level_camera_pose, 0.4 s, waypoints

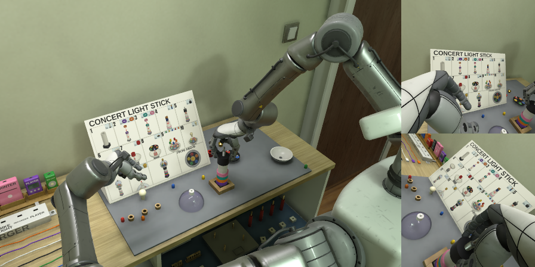R 102 828 1005, 0 100 0, -88 -1 47, 35, tips 14 24 134, 26 75 135, 7 76 135, -11 44 63. L -157 740 815, 62 71 33, 46 0 -89, 13, tips 15 -30 134, 16 -71 135, 7 -47 80, -11 -43 71. Base. Camera 986, 2 59 81, 100 -3 0
R526707501500600500412499547035t500500500i500500500m500500500r500500500 L461685454562571533546500411013t500500500i500500500m500500500r500500500 B500500500

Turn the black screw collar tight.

R526707501500600500411500545038t500499500i500501500m500501500r500499502 Li500501500
